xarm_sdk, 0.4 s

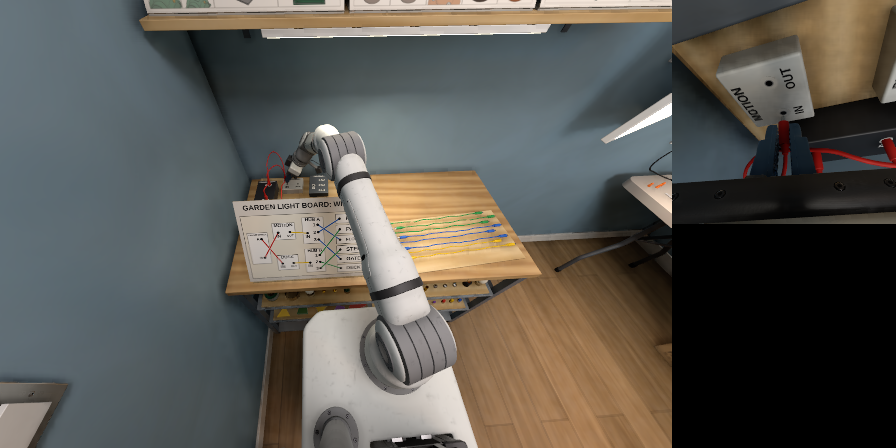R 772 303 87, 12 53 -84, -97 23 0, 11. Base. Camera -3 145 772, 59 -4 -80, -7 -100 0
arm.set_servo_cartesian([772.4, 303.3, 87.0, -179.9, 33.0, -103.0])
arm.set_gripper_position(82)
base.move(0.0, 0.0, 0.0)

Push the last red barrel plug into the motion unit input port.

arm.set_servo_cartesian([772.1, 303.0, 68.0, -179.9, 33.0, -103.0])
arm.set_gripper_position(0)
